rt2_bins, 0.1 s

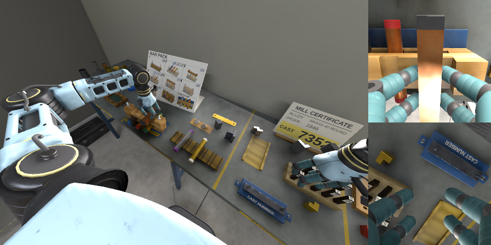R 402 -238 181, 0 0 -100, -40 91 0, 35, tips 18 -26 131, 19 25 131, -19 25 131, -19 -25 131. L 436 415 110, 0 0 -100, 1 -100 0, 17, tips 19 17 130, 19 -16 131, -19 -16 131, -19 17 131. Base. Head 29 50. Camera 122 39 579, 56 31 -76, 48 -88 0

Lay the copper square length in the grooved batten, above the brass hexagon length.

0 128 128 128 128 128 128 177 128 128 128 128 128 128 128 128 128 128 128 128 128 128 124 128 128 128 251 128 128 128 128 128 128 128 128 128 128 128 128 128 128 128 128 128
